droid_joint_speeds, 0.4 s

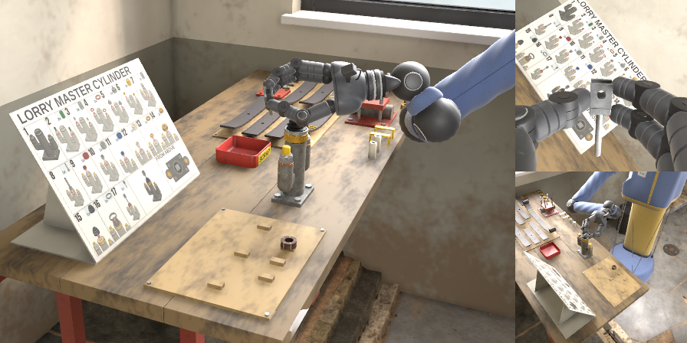R joints 36 31 -66 134 82 -59 30, 769 -113 242, 99 3 -13, 11 -73 68, 17, tips 0 -21 176, 15 19 178, -15 19 178. Torso joints 684. Base. Camera 775 1106 629, 2 -91 -41, -100 -3 2

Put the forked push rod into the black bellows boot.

[-0.49, -0.52, 0.55, 0.06, -0.01, 0.46, -0.09, 0.98, 0.000, 0.000, 0.000, 0.000, 0.000, 0.000, 0.000, 0.000, 0.000, 0.001, 0.000, 0.000, 0.000]
